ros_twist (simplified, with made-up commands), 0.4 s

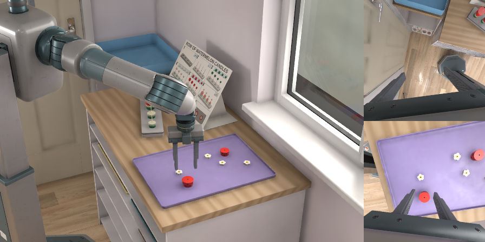R 348 -514 76, 0 1 -100, 75 -66 0, 61. L 384 545 436, 0 0 -100, 0 -100 0, 128. Base. Camera -868 -1659 1238, 63 60 -50, 69 -73 -1

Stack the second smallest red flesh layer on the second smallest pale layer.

right_twist: {linear: {x: -0.016, y: -0.033, z: -0.032}, angular: {x: 0.00, y: 0.00, z: 0.00}}
right_gripper: {position: 0.061}
left_twist: {linear: {x: 0.000, y: 0.000, z: 0.000}, angular: {x: 0.00, y: 0.00, z: 0.00}}
left_gripper: {position: 0.128}
cmd_vel: {linear: {x: 0.000, y: 0.000}, angular: {z: 0.000}}
